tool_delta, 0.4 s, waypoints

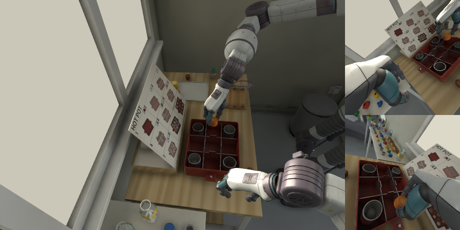R 127 800 675, -3 100 -2, -79 -3 -62, 20, tips 21 29 153, 23 85 155, 8 55 83. L 157 715 281, 0 100 0, 91 0 -42, 44, tips 21 -26 153, 30 -90 155, 6 -90 154. Base. Camera 928, -6 74 67, 100 9 0

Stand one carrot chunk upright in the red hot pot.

R510504500500500499485t501506499i501494499m500500500 L501500500500500500499t500500500i500500500m500500500 B500500500
